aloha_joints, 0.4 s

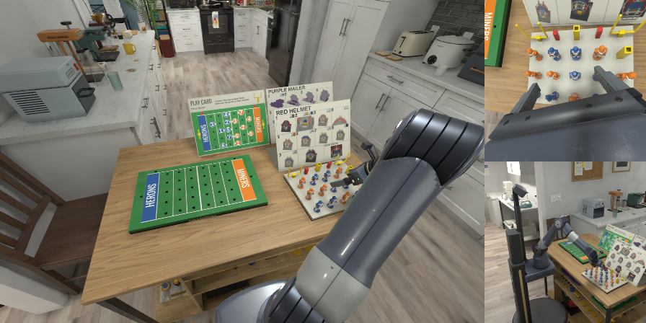R joints 60 45 79 41 57 -103, 431 -387 136, 53 19 -83, 35 -94 0, 110. Torso joints 476. Base. Head -14 44. Camera 21 131 726, 70 -18 -69, -25 -97 0
[1.039, 0.780, 1.374, 0.715, 1.002, -1.795, 1.00, 0.476, 0.000, 0.000, 0.000, -0.252, 0.761]

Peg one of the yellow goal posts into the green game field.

[1.025, 0.801, 1.359, 0.738, 0.988, -1.809, 1.00, 0.476, 0.000, 0.000, 0.000, -0.252, 0.761]
